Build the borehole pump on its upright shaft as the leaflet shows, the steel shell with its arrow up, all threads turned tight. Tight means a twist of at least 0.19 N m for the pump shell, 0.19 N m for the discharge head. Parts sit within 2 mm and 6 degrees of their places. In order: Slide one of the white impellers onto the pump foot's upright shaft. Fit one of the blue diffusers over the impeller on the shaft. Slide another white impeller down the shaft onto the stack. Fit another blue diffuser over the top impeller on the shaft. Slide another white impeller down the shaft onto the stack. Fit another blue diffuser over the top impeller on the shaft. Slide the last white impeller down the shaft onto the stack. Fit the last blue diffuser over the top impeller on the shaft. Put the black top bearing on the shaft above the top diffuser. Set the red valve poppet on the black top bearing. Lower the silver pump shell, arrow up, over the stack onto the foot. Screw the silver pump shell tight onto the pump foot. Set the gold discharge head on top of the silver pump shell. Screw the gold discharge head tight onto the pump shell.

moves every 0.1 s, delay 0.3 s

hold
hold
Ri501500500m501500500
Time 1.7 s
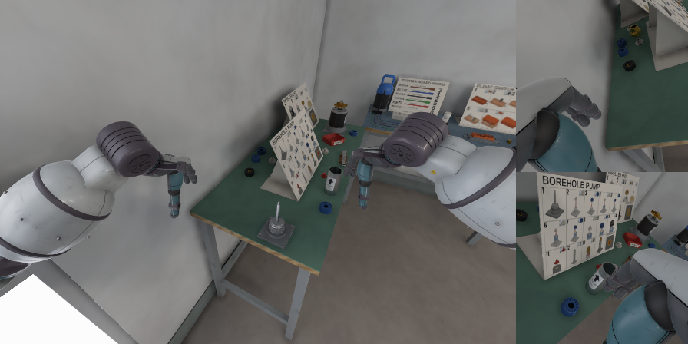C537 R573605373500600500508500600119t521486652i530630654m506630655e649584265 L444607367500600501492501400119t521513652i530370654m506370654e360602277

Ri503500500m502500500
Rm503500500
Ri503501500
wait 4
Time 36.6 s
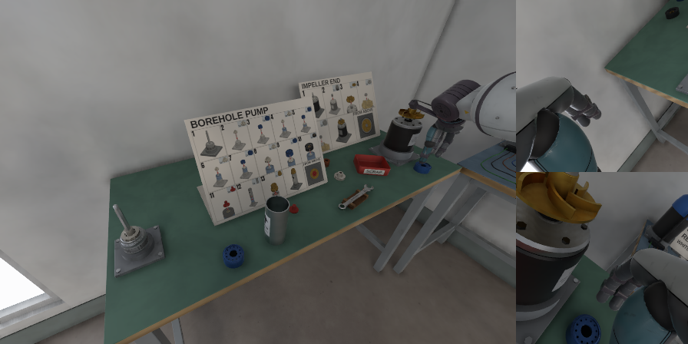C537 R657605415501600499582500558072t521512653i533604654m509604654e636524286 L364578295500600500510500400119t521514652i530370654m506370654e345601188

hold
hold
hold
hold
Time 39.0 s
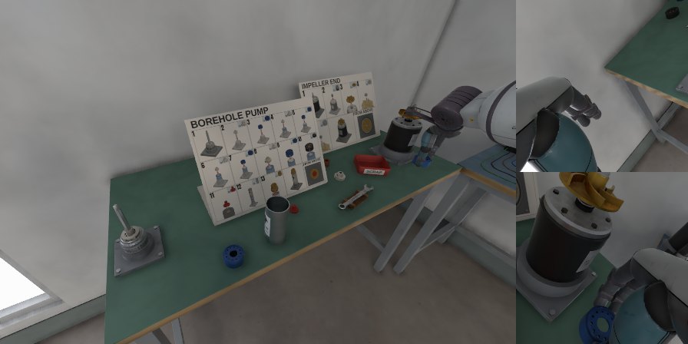C537 R643601408502600502570497572044t521527653i534590654m509591654e644520276 L364578296500600500510500400119t521514652i530370654m506370654e345601188

R448484473499487501500e512501483
R448486473499487501500e510503486
R448487474499487501500t503524494m500489497
R446487475499487501500
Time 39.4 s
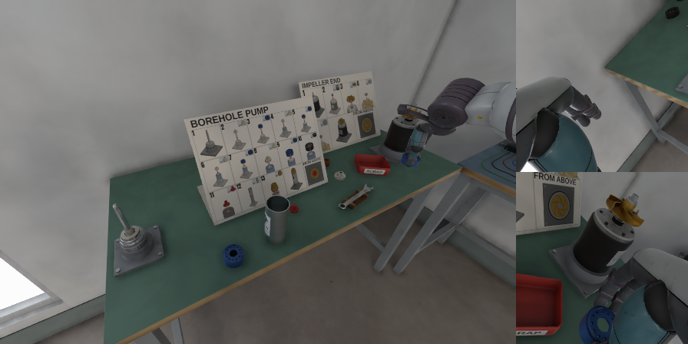C537 R625595399502600503558497582043t521527653i534591654m508591654e648515269 L364578295500600500510500400119t521514652i530370654m506370654e345601188

R446487475499487501500
R446488475499487501500
R446488476499487501500e497491501
R445489476499487501500e495490504
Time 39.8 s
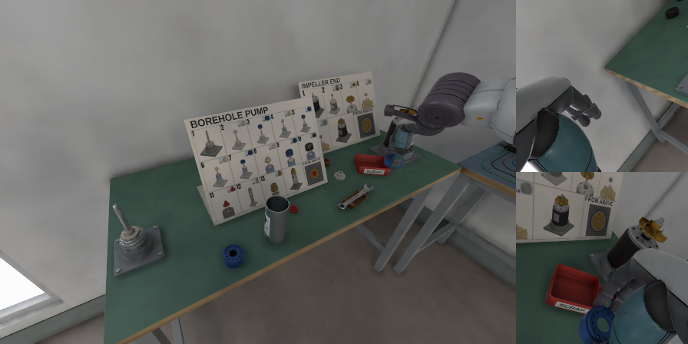C537 R604589388502600503542497591043t521527653i534591654m509591654e651516264 L364578295500600500510500400119t521514652i530370654m506370654e345601188

R445489477499487501500e494489505
R445490477499487501500
R445490477499487500500
R445489478499487500500
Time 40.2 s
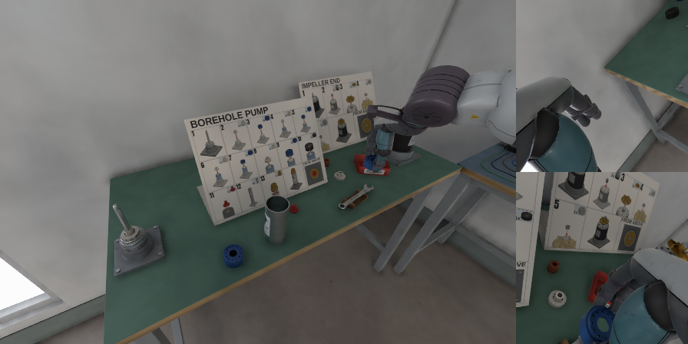C537 R582585379501600503525497597043t521527653i534591654m509591654e651513264 L364578295500600500510500400119t521514652i530370654m506370654e345601189

R445490478499487501500e487489514
R445490479499487501500e485486515
R444490479500487501500e483487517
R444491479499487501500e481489519
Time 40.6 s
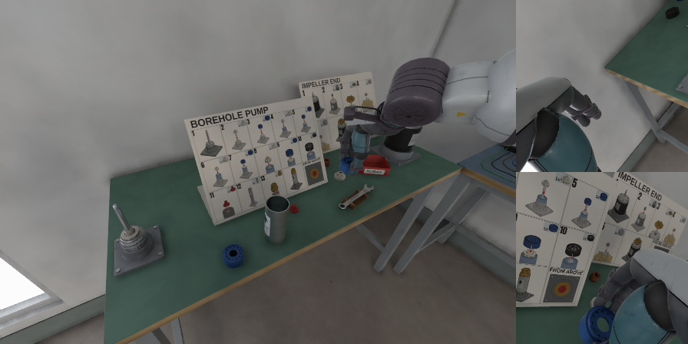C537 R560580370501600502508498600043t521527653i534591654m509591654e648509267 L364578295500600500510500400119t521514652i530370654m506370654e345601189

R445491479499487501500e480488519
R445491480500487500500
R445491481500487500500
R444492481499487501500e473489523
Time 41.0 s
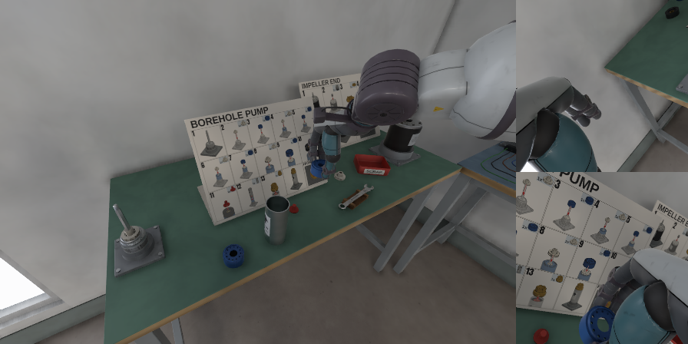C537 R537577361500600502490498599043t521527653i534591654m509591654e641504274 L364578295500600500510500400119t521514652i530370654m506370654e345601189

R444492482499487501500e471489523
R444492482500488501500e469488523
R444493482500488501500e467490523
R444492482500487501500e465489522
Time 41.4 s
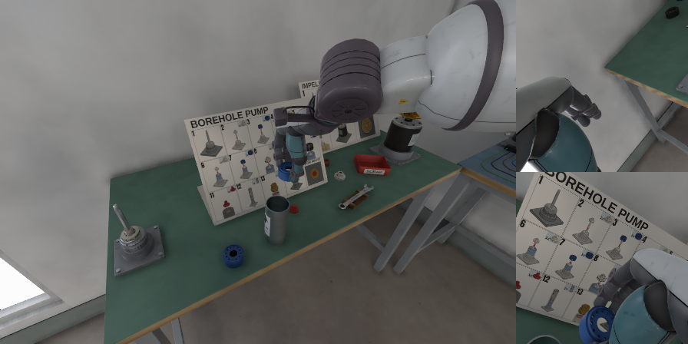C537 R515573353500600502472499596043t521527653i534591654m509591654e631499283 L364578295500600500510500400119t521514652i530370654m506370654e345601189

R444494483500487500500
R443493484500487500500
R443495484500487501500e460495522
R443494484500487501500e459494520
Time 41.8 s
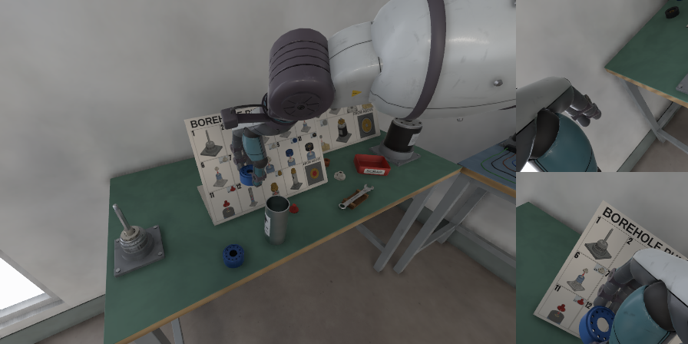C537 R492570346500600502455499590043t521527653i534591654m509591654e618494293 L364578295500600500510500400119t521514652i530370654m506370654e345601189

R443495485500487501500e457495519
R442496485500487501500e455499519
R443498486500488501500e455499517
R442498487500488501500
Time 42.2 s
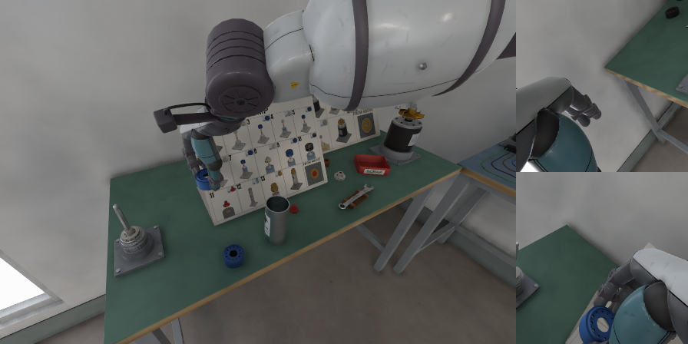C537 R469568339500600502440499580043t521527653i534591654m509591654e601491302 L364578295500600500510500400119t521514652i530370654m506370654e345601188

R442499487500487501500
R443503488500487501500
R444508489500488501500e452510513
R455514492500490501500e460510510
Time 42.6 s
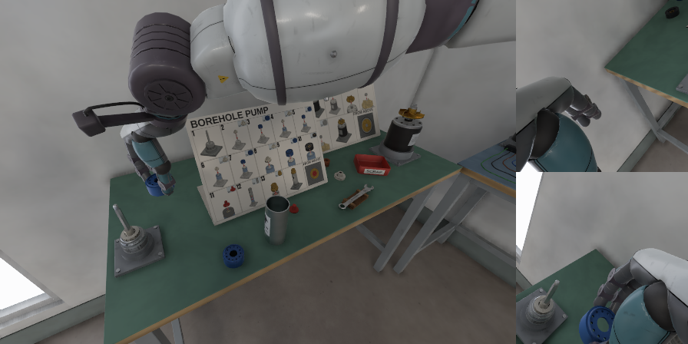C537 R445567334500600501427499568043t521527653i534591654m509591654e582490309 L364578295500600500510500400119t521514652i530370654m506370654e345601189

R472518495500493501500e475513508
R489515499500496501500
R499509500
hold
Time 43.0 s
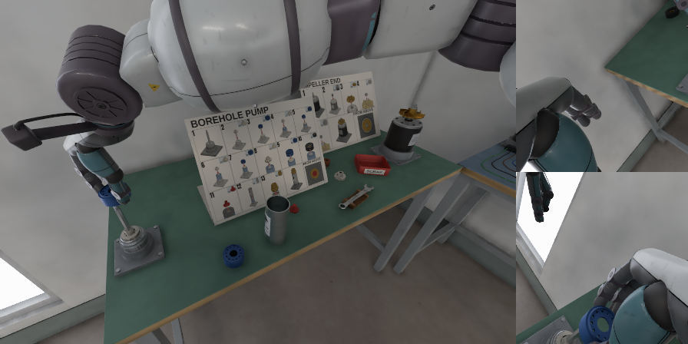C537 R425571329500600501417499556043t521527653i534591654m509591654e563494314 L364578295500600500510500400119t521514652i530370654m506370654e345601189

hold
hold
R498509502
R498518503
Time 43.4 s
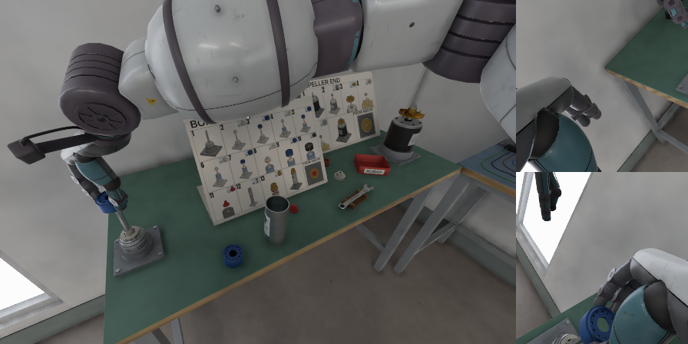C537 R423574329499600501416499554043t521527653i534591654m509591654e560497316 L363578295500600500510500400119t521514652i530370654m506370654e345601188

R498526502
R499528501
R500529500
R501529500e496513504
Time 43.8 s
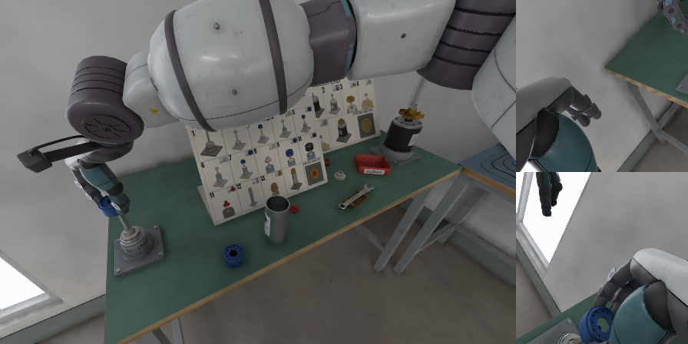C537 R423578330499600501416499554043t521527653i534591654m509591654e560499317 L364578295500600500510500400119t521514652i530370654m506370654e345601189

R500527500
R500526499
R500521499
R500517500
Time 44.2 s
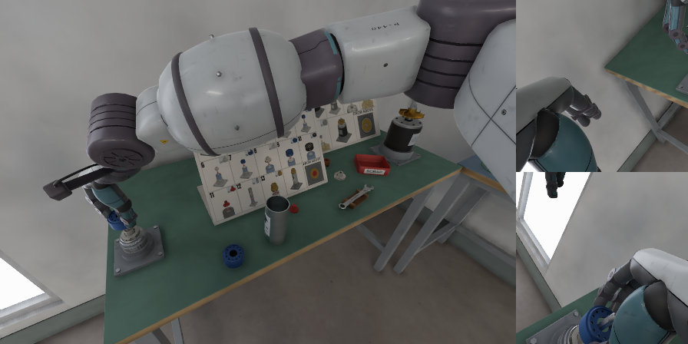C537 R423590330499600501416499554043t521527653i534591654m509591654e558505319 L364578295500600500510500400119t521514652i530370654m506370654e345601188

R500512500
R500509500
R500506501
R500505501t502518496i499490498m500492498
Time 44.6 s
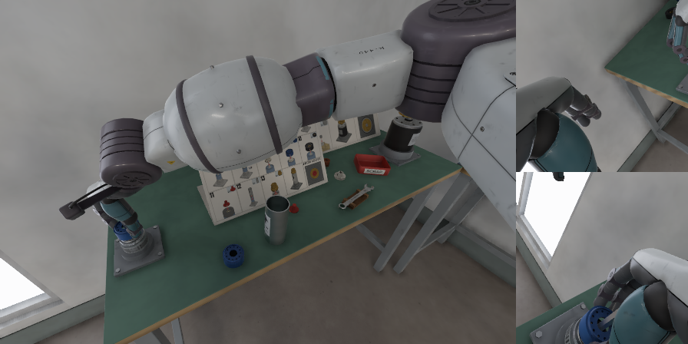C537 R422598330499600501416499554043t521527653i534591654m509591654e557510320 L364578295500600500510500400119t521514652i530370654m506370654e345601189

Rt501506499i500497499m500498499
R499502501500501500500t499500500i500501500m500501500
Rt499500500
R500502500t500501500i500501500m500501500
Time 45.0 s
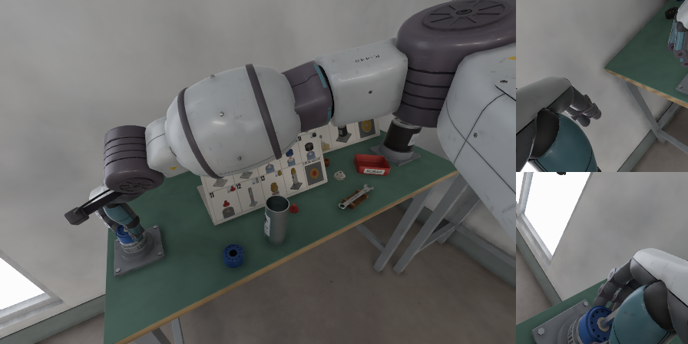C537 R422600330499600501416499554044t522526653i534590654m509590654e557512321 L363578295500600500510500400119t521514652i530370654m506370654e345601189

Rt500501500i500502500m500502500
Rt500498500i500504500m500504500
Rt500493500i500507500m500507500
Rt500489500i500508500m500508500
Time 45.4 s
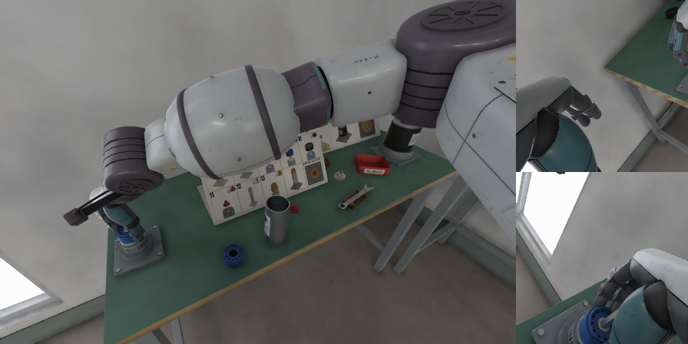C537 R423601330499600501416499555048t521524653i534592654m509592654e557512321 L364578295500600500510500400119t521514652i530370654m506370654e345601189

Rt500492500
Rt500496500
hold
R500492500
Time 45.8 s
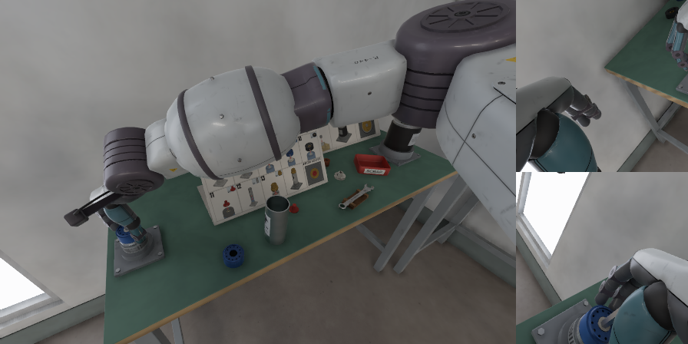C537 R423601330499600501416499555063t521516653i534600654m509600654e557513321 L364578295500600500510500400119t521514652i530370654m506370654e345601189

R500477500
R499460500
R500448500e504465490
R501445500t500505500i500496500m500497500e506465489
R504447500500501500500t500509500i500493500m500494500
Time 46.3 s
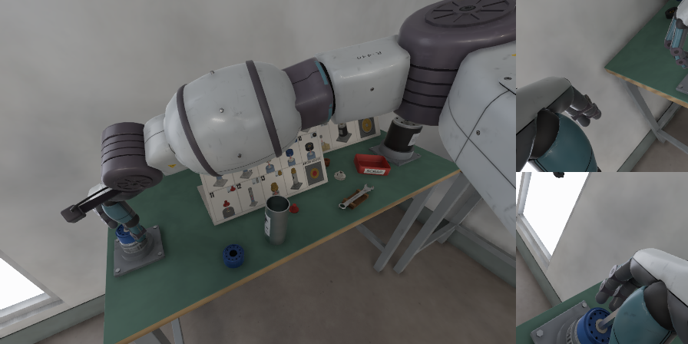C537 R423597330499600501416499555067t521514653i534601654m509601654e558510320 L364578295500600500510500400119t521514652i530370654m506370654e345601188

R515458502500503500500t500511500i500490500m500491500
R532469507500506500500t500511500i500489500m500489500
R547480511500508500500t500499500i499500500m500501500
R556487514500509500500t501505499i499498500m500498500e550492487
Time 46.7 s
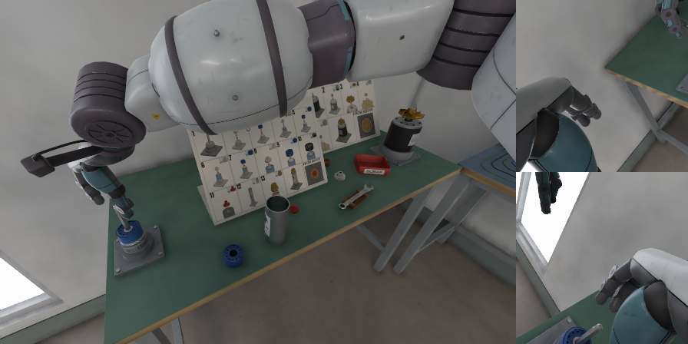C537 R423576330499600501417498555060t521518653i534598654m509599654e560498316 L364578295500600500510500400119t521514652i530370654m506370654e345601189

R558492516500508500500t500498500i500499500e552492484
R558496517500508500500t500503500i500496500m500496500
R557499518500509500500t500502501i500496501m500496501
R556500520500509500500t500504500i500497500e547503482 L500500500
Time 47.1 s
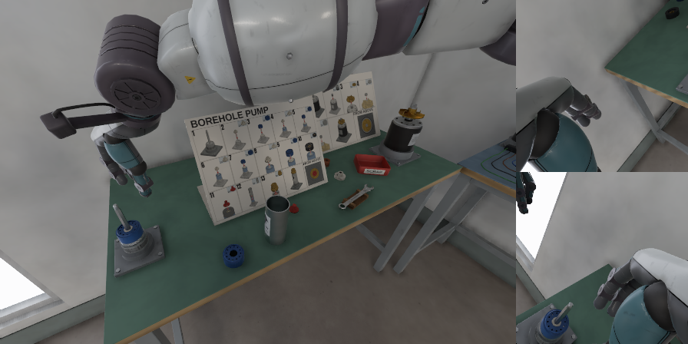C537 R439567333498600502422498563048t521525653i533592654m509593654e576493312 L364578295500600500510500400119t521514652i530370654m506370654e345601188

R556501521500509500500m500499500e544504481
R556502521500509499500t501513497i500493498m500494498e543505480
R556503522500509499500t500499500i501500500m500499500e540507480
R555504523500509500500t500505499i500497499m500496499e539508479
